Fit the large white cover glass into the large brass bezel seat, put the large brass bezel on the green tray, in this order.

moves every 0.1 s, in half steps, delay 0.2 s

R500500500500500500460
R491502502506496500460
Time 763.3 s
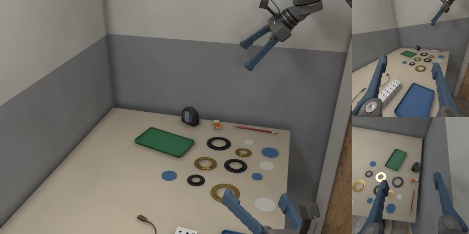C529 R557614563434573517504481598124e584518486 L539636410473507596593530523124e617628290

R478506502511492501460
R454514507526482499500
R428524514538474499460
R399532520553462495500
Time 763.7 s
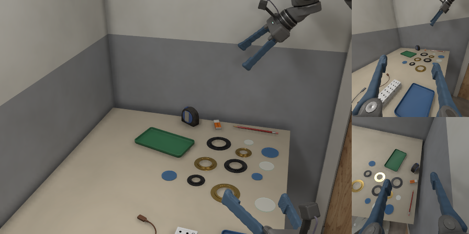C529 R554615563433572518500475597085e582520485 L539636410473507596593529523124e617628290

R377540525563452491500
R363546526569446486500
R355550530572442484500
R354552531573440481500
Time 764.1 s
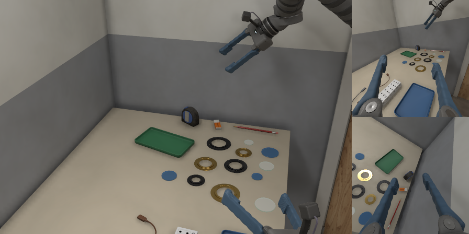C529 R533622568431568525471442576068e571535480 L539636410473507596593529523124e617628290

R355552533571440479500
R358552533570440478500
R362552535570440475500
R368550532570440475500
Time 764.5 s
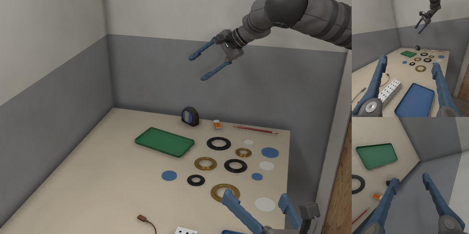C529 R512630573430566527446426540068e561557477 L539636410473507596593529523124e617628290

R375548532573442475500
R385544528577444480500
R396540525580448483500
R407536520582452486500
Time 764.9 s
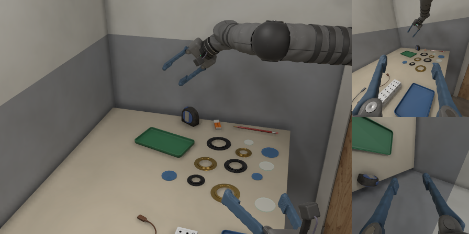C529 R489639578430564531429432481068e557578479 L539636410473507596593529523124e617628290

R419532516583456487500
R430526509588460489500
R441522505589464491500
R452518499590466492500
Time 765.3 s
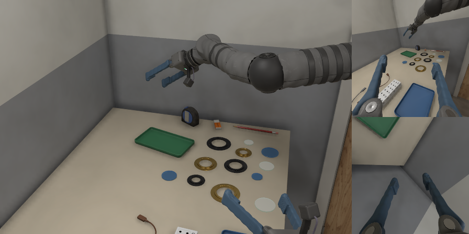C529 R475644581425553540435458436068e558600479 L539636410473507596593529523124e617628290

R461514494592468491500e549638493
R469510484592466491500e560638500
R475506477590466489500e567636512
R483502470589462488500e576634525
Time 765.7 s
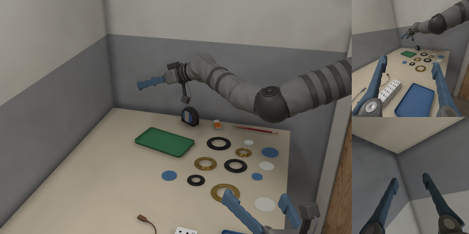C529 R469646580420537548447495415068e565622478 L539636410473507596593529523124e617628290

R488500463585456486500e580624540
R491500452580450483500
R498498444574442480500
R503498435569436479500
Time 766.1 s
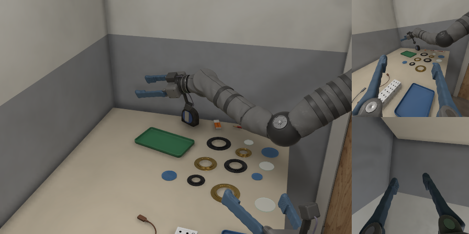C529 R467647575412522542469541414068e577641483 L539636410473507596593529523124e617628290

R508496428564428480500
R517496421560424481500e562546599
R526498416557420484500e552530600
R536498409554418486500e544516596
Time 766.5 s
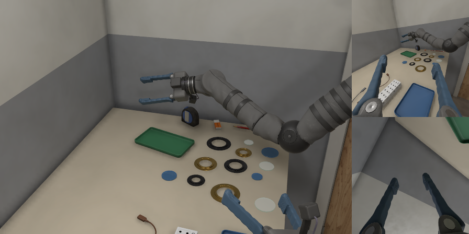C529 R469647562404523512510575434068e588653497 L539636410474507596593529523124e617628290

R547500406552416488500e539506593
R560502400551414486500e534500587
R575506393551416483500
R589510389551416480500
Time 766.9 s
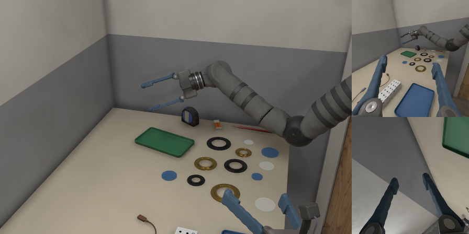C529 R475647549407531480536587466068e595655511 L539636410474507596593529523124e617628290

R604518387552418478500
R614522386554420478500e536494564
R619526387554424478500e537494560
R622528387556424479500e538492557
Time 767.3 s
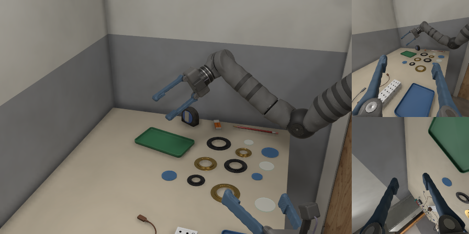C529 R493650528430554453552583519068e602655522 L539636410474507596593529523124e617628290

R622530390556426482500e537488560
R623532392558426485500e535484560
R623532392558424488500e530480558
R623534394558422491500e522476554
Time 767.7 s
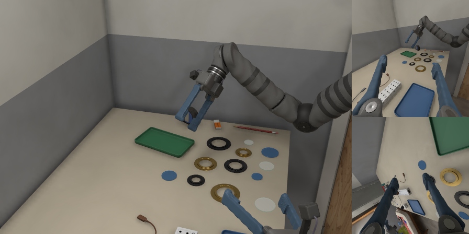C529 R511654512453573451544568558068e608655531 L539636410474507596593529523124e617628291

R621536396557422494500e511472548
R620540397557422494500e499468545
R618542398556424492500e483450551
R615550401553430489500e466444544
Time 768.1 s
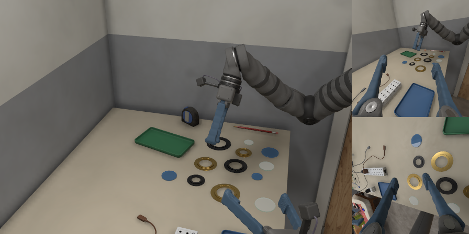C529 R531660494475589463513541590068e611651538 L539636410474507596593529523124e617628291

R615556404550440484500e450436537
R608566414543456482500e445450512
R599572425536476480500e442458499
R582576442527498482500e454474489
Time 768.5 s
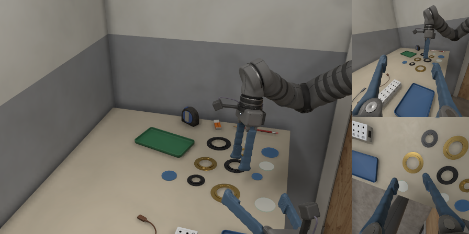C529 R549669478491598485481513597068e604642544 L539636410473507596593529523124e617628291

R562572459520518486500e472492485
R542560472511526491500
R527546485506526495500
R514528491503518497500
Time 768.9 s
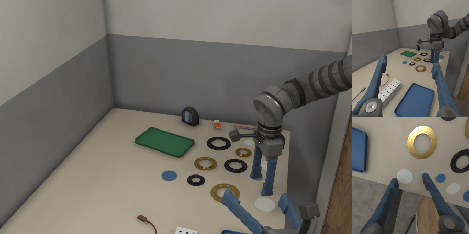C529 R562682469499600499488501599068e599640542 L539636410473507596593529523124e617628291

R507514496
hold
hold
hold
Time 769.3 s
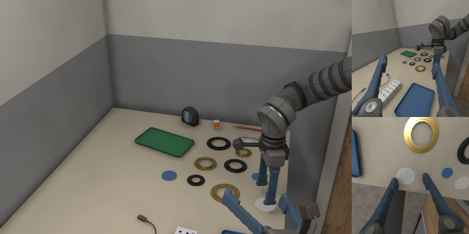C529 R563685469500600500494500600068e599641541 L539636410473507596593529523124e617628290

R499500498
R499500493
R500504484
R499518480
R500532482
R500540487
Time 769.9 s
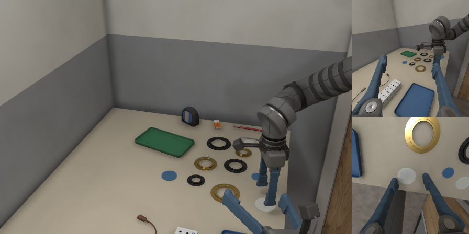C529 R563685467500600500494500600068e598642539 L539636410473507596593529523124e617628290

R499536493
R499530498e524526488
R500522500
hold
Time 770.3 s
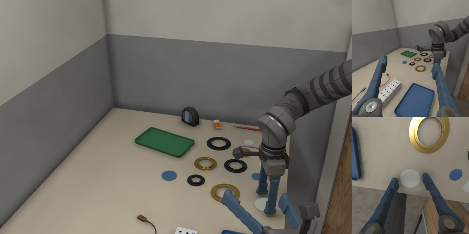C529 R563691465500600500494500600068e601646536 L539636410473507596593529523124e617628290

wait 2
R500510500500500500490
R500506500500500500490
R500502500500500500490
R500498500
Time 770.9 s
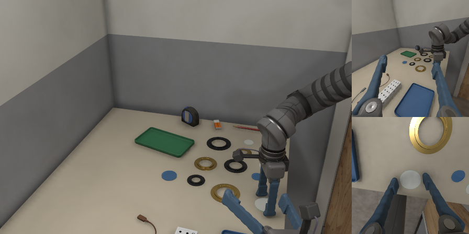C529 R563692465500600500494500600068e602647536 L539636410473507596593529523124e617628290

R500494500
R500490500500500500495
R500490500
hold
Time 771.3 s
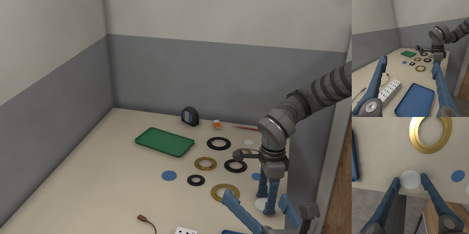C529 R563691465500600500494500600058e601647536 L539636410473507596593529523124e617628290

hold
hold
hold
hold
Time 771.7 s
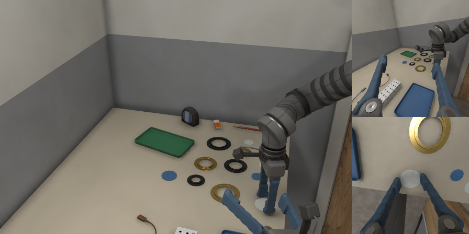C529 R563690465500600500494500600053e601646537 L539636410473507596593529523124e617628290

hold
R500498500500510500515
R500498500500520500500
R500498500500532500500
R498498501500538500500
R498498501500544500500e496494501
R499500498500546500500
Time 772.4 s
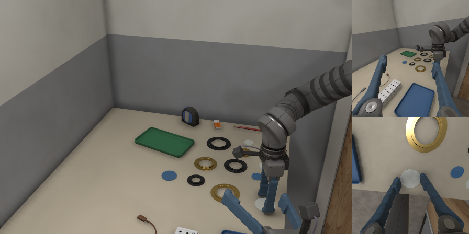C529 R563690465500600500506500600058e600645537 L539636410473507596593529523124e617628290

R499506498500540500500
R499510498500530500500
R500514500500518500500
R501514502
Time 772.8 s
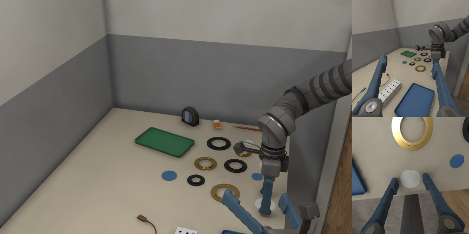C529 R562690465500600500530500595068e600644537 L539636410473507596593529523124e617628290

R500512500
hold
hold
hold
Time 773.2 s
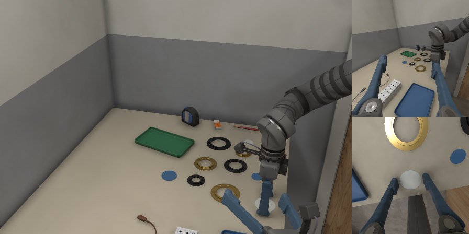C529 R562692465500600500535500594068e600645537 L539636410473507596593529523124e617628290

R500506500500500500490
R500506500500500500490
R500506500500500500490
hold
R500506500500500500494
hold
R500506500500500500493
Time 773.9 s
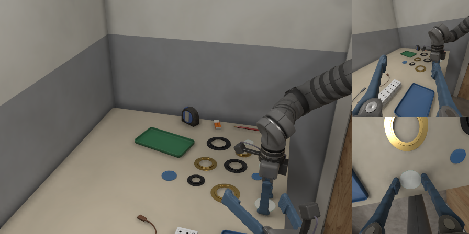C529 R562692465500600500535500593059e600645537 L539636410473507596593529523124e617628290

R500506500500500500504
hold
hold
R500504500
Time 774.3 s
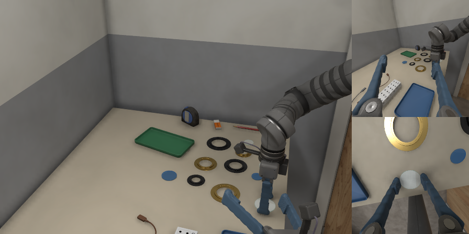C529 R562692465500600500536500593055e600645537 L539636410473507596593529523124e617628290

R500500500
R500496500
R500490500
R500488500
hold
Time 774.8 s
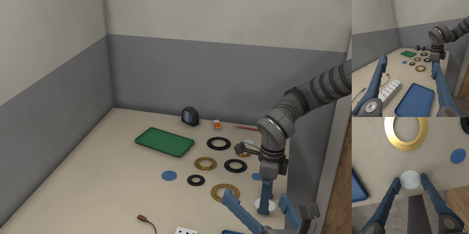C529 R562691465500600500536500593055e600644537 L539636410473507596593529523124e617628290

hold
hold
hold
R500492500
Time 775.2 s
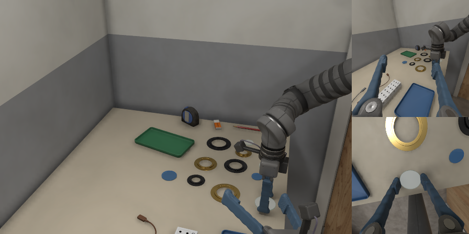C529 R562690465500600500536500593055e599644538 L539636410473507596593529523124e617628290

R498482501
R488470507500496500500
R470464514500490503500e482480507
R444468526502482506500e490488503
R422478537502474509500
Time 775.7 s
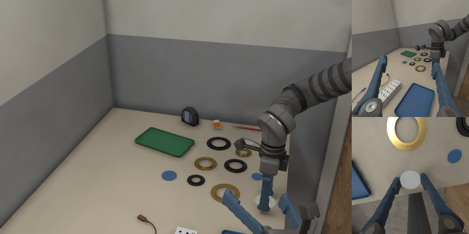C529 R561687466500600500534500594055e597641539 L539636410473507596593529523124e617628290

R408488543502470512500
R404494547503468513500
R410500545503470513500
R420506538503472513500e510522484
